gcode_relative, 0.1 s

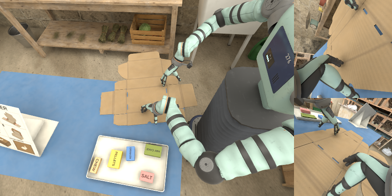R 425 -123 827, -22 25 -94, 93 35 -12, 81, tips 13 -10 103, 18 89 104, 1 86 106. L 526 104 821, 14 33 -93, -75 65 12, 81, tips 13 11 103, 19 -87 105, 4 -89 106. Base. Camera 440 425 1616, 13 -47 -87, -99 -14 -7

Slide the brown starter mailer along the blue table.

T1 G91 G1 X-2.0 Y0.4 Z-0.4 A-0.6 B-6.0 C1.6 S80.6
T1 M100 (middle) 1.2 2.4 -0.8
T2 G91 G1 X14.9 Y5.9 Z8.4 A1.6 B-1.4 C0.2 S80.6
